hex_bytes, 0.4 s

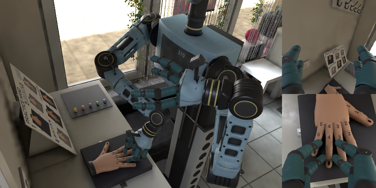R 8 850 636, -46 87 -18, -35 0 94, 25, tips 19 -21 132, 19 20 131, -19 13 130, -19 -14 130. L 35 353 479, -93 10 34, 33 -11 94, 112, tips 19 66 131, 19 -66 131, -19 -66 131, -19 66 131. Base. Camera 1804, 4 63 77, 100 -6 0

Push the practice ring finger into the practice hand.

800800800800800800C5980080080080080080080089081680076B81D8007FD804800800800000800800800800800800800800800800800800800800800
